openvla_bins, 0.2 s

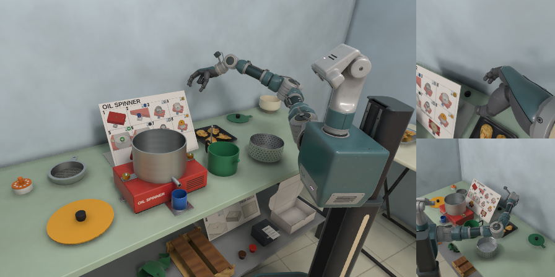R -65 -269 1444, -53 85 1, -70 -44 56, 68, tips 15 5 124, 24 88 125, 6 88 125, -10 40 66, -21 39 59. Base. Camera 1488, 6 -88 -46

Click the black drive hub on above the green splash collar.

131 144 161 118 133 138 181 128 128 128 128 128 128 128 128 128 128 128 128 128 128 128 128 128 128
